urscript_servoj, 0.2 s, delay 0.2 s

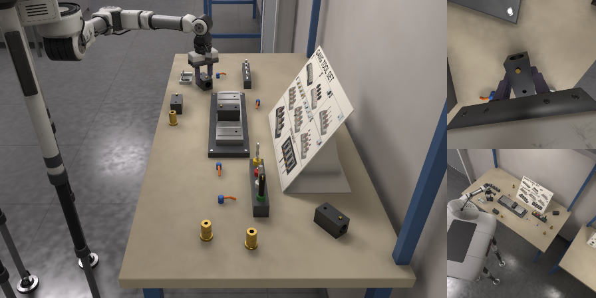R joints -61 84 91 104 96 91 44, 733 76 896, 0 0 -100, -100 -6 0, 40. Torso joints 676. Base. Camera 159 -1310 1610, 35 74 -57, 90 -43 0
servoj([-1.0596, 1.4653, 1.5801, 1.8131, 1.6778, 1.5919, 0.7609])
rq_move(162)
set_torso([0.676])
set_base([0.000, 0.000, 0.0000])

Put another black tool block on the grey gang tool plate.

servoj([-1.0088, 1.5273, 1.5279, 1.8231, 1.6062, 1.6251, 1.0952])
rq_move(186)
set_base([0.000, 0.000, 0.0003])
